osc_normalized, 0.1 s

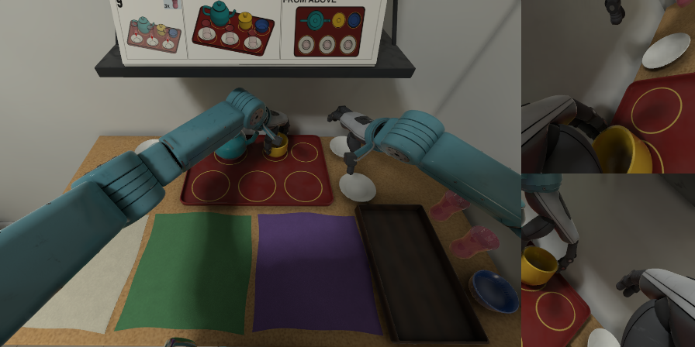R 573 -203 113, 25 5 -97, 95 17 26, 96, tips 15 -31 112, 21 124 112, 5 125 113. L 651 -46 46, 7 -4 -100, -82 57 -8, 64, tips 15 -7 125, 21 -86 126, 4 -86 125. Base. Head 0 52. Camera 153 0 531, 61 0 -79, 0 -100 0

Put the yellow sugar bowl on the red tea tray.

[0.000, 0.000, 0.000, 0.000, 0.000, 0.000, -1.00, 0.000, 0.000, 0.000, 0.000, 0.000, 0.000, 0.000, 0.000, 0.000, 0.000, 0.000, 0.000, 0.000, 0.000, 0.000, -0.27, -0.006, 0.113, 0.006, 0.004, -0.072, 0.001, 0.001, -0.047, 0.005, 0.000, 0.000, 0.000, 0.000, 0.000]
